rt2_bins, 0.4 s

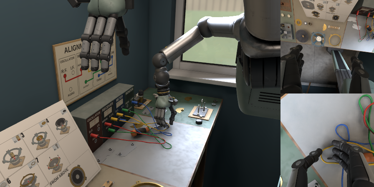R 417 -319 26, -21 13 -97, 54 84 0, 26, tips 0 -23 145, 23 21 146, 0 21 147, -23 21 147. L 402 271 494, 0 0 -100, 0 -100 0, 126, tips 0 76 145, 23 -74 147, 0 -74 147, -23 -74 147. Base. Camera 139 767 622, 34 -87 -37, -93 -36 0

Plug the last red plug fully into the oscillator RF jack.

0 141 123 128 128 128 128 202 128 128 128 128 128 128 128 128 128 128 128 128 128 128 128 128 128 128 0 128 128 128 128 128 128 128 128 128 128 128 128 128 128 128
